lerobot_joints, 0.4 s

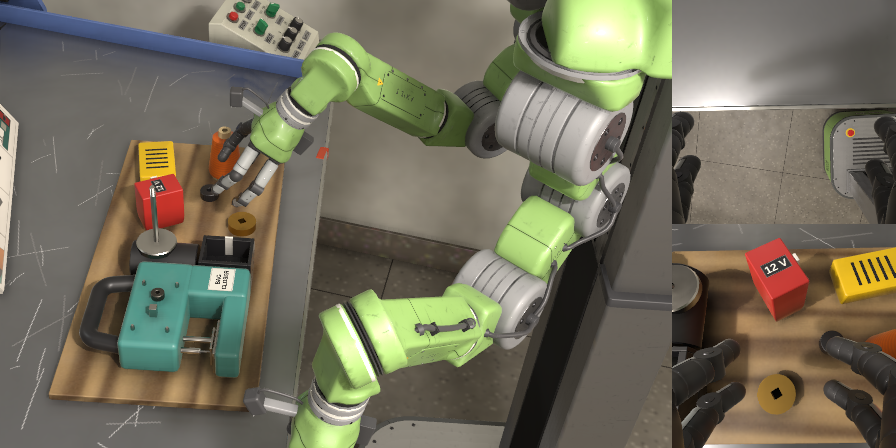R joints -27 -35 62 99 127 114 -107, 476 -69 104, 58 0 -81, 1 -100 0, 62, tips 18 -39 147, 18 39 147, -18 39 147, -18 -39 147. L joints 50 -32 76 81 120 159 151, 340 449 87, 20 0 -98, -8 -100 -1, 126, tips 18 74 147, 18 -74 147, -18 -74 147, -18 74 147. Torso joints 745. Base. Camera 339 1061 1008, -2 -75 -66, -100 -3 6
{"right_j1.pos": -26.8, "right_j2.pos": -34.9, "right_j3.pos": 61.6, "right_j4.pos": 99.4, "right_j5.pos": 127.2, "right_j6.pos": 114.4, "right_j7.pos": -106.9, "right_grip.pos": 49, "right_thumb_x.pos": 18.4, "right_thumb_y.pos": -39.0, "right_thumb_z.pos": 146.5, "right_index_x.pos": 18.4, "right_index_y.pos": 38.9, "right_index_z.pos": 146.7, "right_middle_x.pos": -18.4, "right_middle_y.pos": 38.9, "right_middle_z.pos": 146.7, "right_ring_x.pos": -18.4, "right_ring_y.pos": -38.9, "right_ring_z.pos": 146.7, "left_j1.pos": 50.3, "left_j2.pos": -31.7, "left_j3.pos": 75.5, "left_j4.pos": 80.6, "left_j5.pos": 120.5, "left_j6.pos": 158.8, "left_j7.pos": 150.7, "left_grip.pos": 100, "left_thumb_x.pos": 18.4, "left_thumb_y.pos": 74.0, "left_thumb_z.pos": 146.6, "left_index_x.pos": 18.4, "left_index_y.pos": -74.1, "left_index_z.pos": 146.5, "left_middle_x.pos": -18.4, "left_middle_y.pos": -74.1, "left_middle_z.pos": 146.5, "left_ring_x.pos": -18.4, "left_ring_y.pos": 74.1, "left_ring_z.pos": 146.5, "t1.pos": 744.5, "forward.pos": 0.0, "left.pos": 0.0, "turn_left.pos": 0.0}

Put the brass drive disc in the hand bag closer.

{"right_j1.pos": -26.5, "right_j2.pos": -34.1, "right_j3.pos": 62.4, "right_j4.pos": 97.3, "right_j5.pos": 127.0, "right_j6.pos": 116.6, "right_j7.pos": -108.2, "right_grip.pos": 50, "right_thumb_x.pos": 18.4, "right_thumb_y.pos": -39.2, "right_thumb_z.pos": 146.6, "right_index_x.pos": 18.4, "right_index_y.pos": 39.3, "right_index_z.pos": 146.7, "right_middle_x.pos": -18.4, "right_middle_y.pos": 39.3, "right_middle_z.pos": 146.7, "right_ring_x.pos": -18.4, "right_ring_y.pos": -39.3, "right_ring_z.pos": 146.7, "left_j1.pos": 50.3, "left_j2.pos": -31.7, "left_j3.pos": 75.5, "left_j4.pos": 80.6, "left_j5.pos": 120.5, "left_j6.pos": 158.8, "left_j7.pos": 150.7, "left_grip.pos": 100, "left_thumb_x.pos": 18.4, "left_thumb_y.pos": 74.0, "left_thumb_z.pos": 146.6, "left_index_x.pos": 18.4, "left_index_y.pos": -74.1, "left_index_z.pos": 146.5, "left_middle_x.pos": -18.4, "left_middle_y.pos": -74.1, "left_middle_z.pos": 146.5, "left_ring_x.pos": -18.4, "left_ring_y.pos": 74.1, "left_ring_z.pos": 146.5, "t1.pos": 744.5, "forward.pos": 0.1, "left.pos": 0.1, "turn_left.pos": 0.0}
